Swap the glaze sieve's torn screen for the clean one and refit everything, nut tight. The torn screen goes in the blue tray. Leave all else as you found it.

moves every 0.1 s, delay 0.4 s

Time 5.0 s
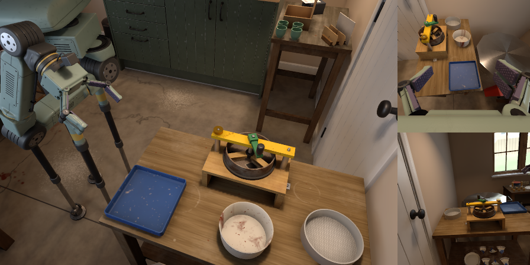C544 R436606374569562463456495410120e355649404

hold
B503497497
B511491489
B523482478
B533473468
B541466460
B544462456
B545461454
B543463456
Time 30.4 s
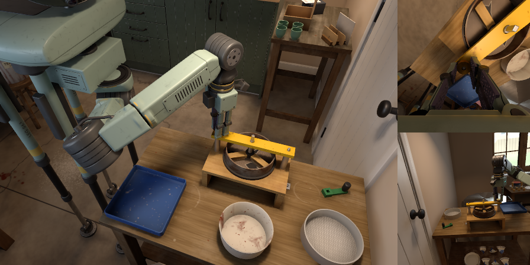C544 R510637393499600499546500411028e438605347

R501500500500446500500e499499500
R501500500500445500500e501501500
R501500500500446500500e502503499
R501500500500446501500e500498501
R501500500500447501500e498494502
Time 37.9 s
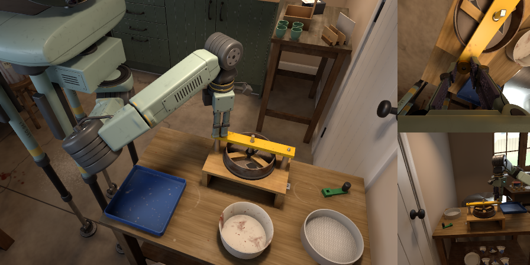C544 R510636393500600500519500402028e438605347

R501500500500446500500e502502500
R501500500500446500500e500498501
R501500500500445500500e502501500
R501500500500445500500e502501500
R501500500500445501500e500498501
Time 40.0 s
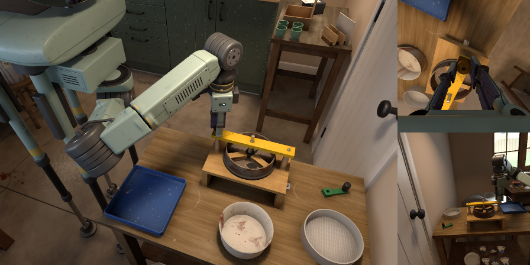C544 R510636393500600500496500600028e439607347

R500500500500534500500e489480507
R500500500500545500500
R500499500500551500500e488478510
R500500500500553500500e493488506
R500500500500554500500e499497501
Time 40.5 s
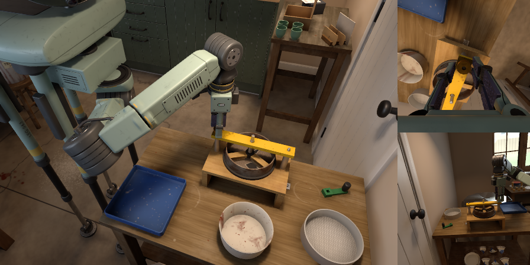C544 R510636393500600500509500600037e438605347

R500500500500554500500e499497501
R500500500500554500500e499497502
R500500500500553500500e500500500
R500500500500554500500e502503498
R500500500500554500500e502502499
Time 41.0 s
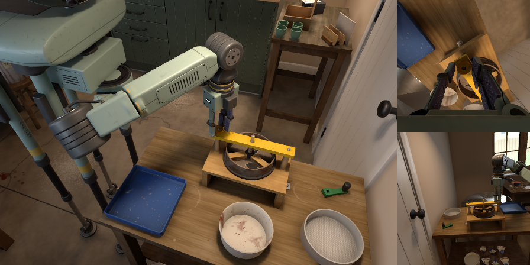C544 R510636393500600500584500554037e433597351

R500500500500554500500e500500500
R500500500499554500500e501501500
R500500500499553500500e502503499
R500500500500554500500e499498501
R500500500500553500500e498497501
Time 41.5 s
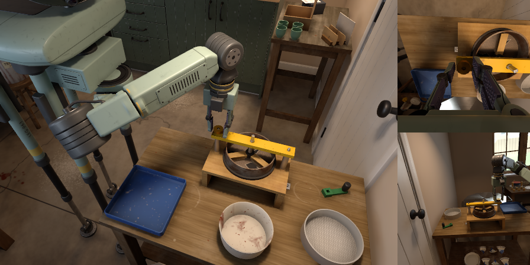C544 R510636393500600500591500459037e433597351

R500500500500554500500e500500500
R500500500500553500500e500502499
R500500500500554500500e500500500
R500500500500553500500e500501500
R500500500499553500500e502503499
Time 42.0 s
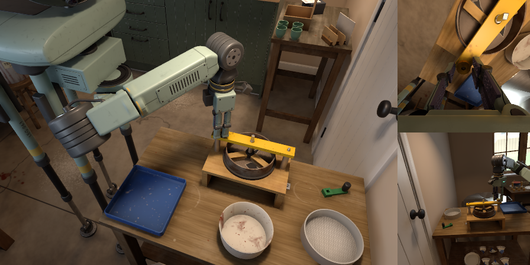C544 R510636393499600500515500401037e433596351

R500500500499554500500e499497501
R500500500500553500500e498497501
R500500500500553500500e500501500
R500500500500553500500e500502499
R500500500500548500500e500500500
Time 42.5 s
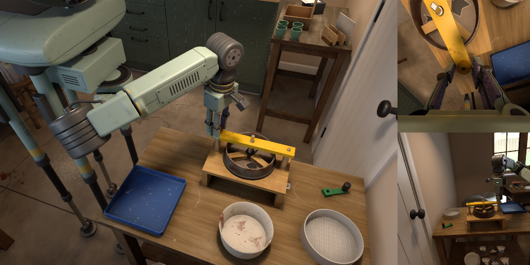C544 R510636393499600500425500433037e433597351

R500500500500541500500
R500500500500528500500
R500499500500513500500
Re501501499
hold
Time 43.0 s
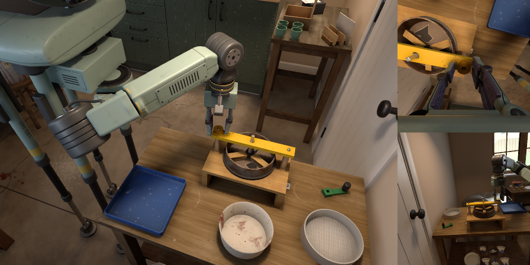C544 R510636393500600500401500515037e433596351

R500501500500499500483
hold
R500500500
hold
hold
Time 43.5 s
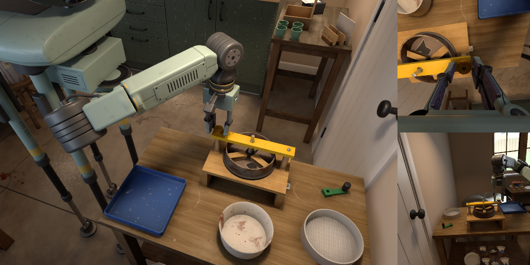C544 R510636393500600501412499547037e432594352

hold
hold
hold
R500499500500494500500
R500499500500481500500
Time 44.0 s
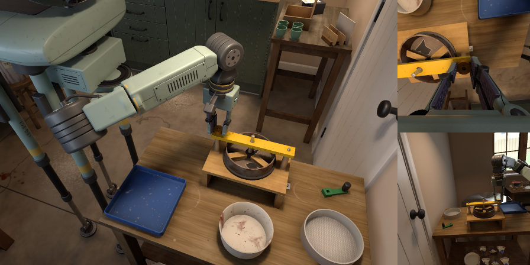C544 R510636393500600501411499546028e432594352

R500499500500468500500
R500499500500458500500
R500499500500451500500e516527489
R500499500500449500500e511517494
R500499500500448500500e506510497
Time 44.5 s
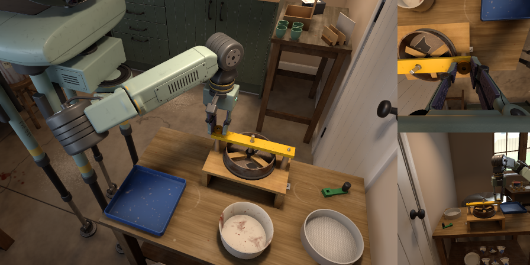C544 R510636393500600500408499540028e433596351

R500499500500449500500e501502499
R500499500500449500500e498496501
R500499500500448500500e500499500
R500499500500448500500e500500500
R500499500501449500500e501501500
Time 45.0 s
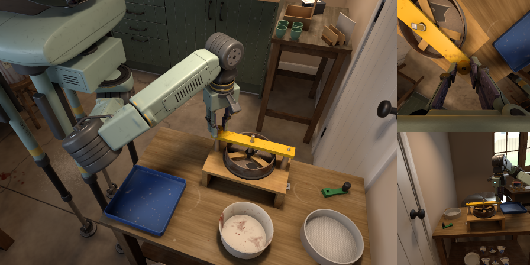C544 R510636393500600500414500450028e438605347

R500499500500449500500e501501500
R500499500500449500500e499498501
R500499500501449500500e499498501
R500498500500448500500e500500500
R500498500500449500500e500499500
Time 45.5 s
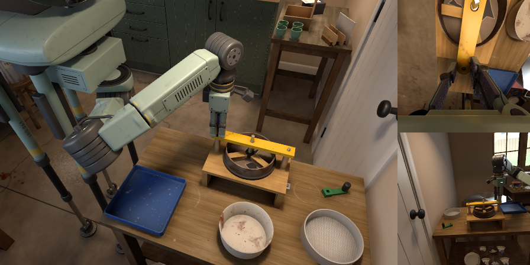C544 R510636393500600500481500402028e438605347

R501498500501449500500e500499500
R501498500500449500500e502501500
R501498500500449500500e501501500
R500498500500453501500e501500500
R500499500500462500500e497495502
